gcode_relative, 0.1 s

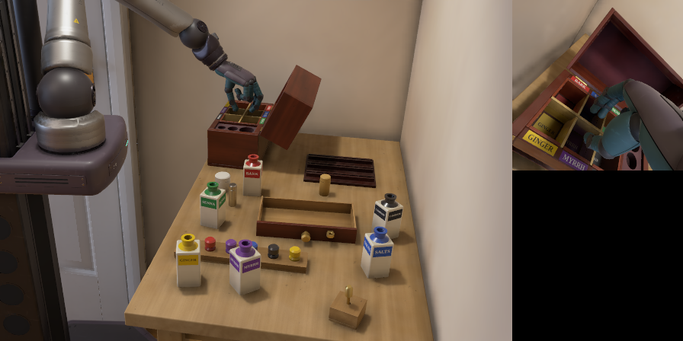R 425 342 119, 9 -1 -100, 99 -12 9, 31, tips 15 24 124, 23 70 125, 6 70 125, -10 40 66, -22 40 59. Base. Camera 443 -1123 667, 1 89 -45, 100 0 3

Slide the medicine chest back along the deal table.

G91 G1 X-15.1 Y3.3 Z1.4 A-0.1 B1.4 C-0.9 S34.2
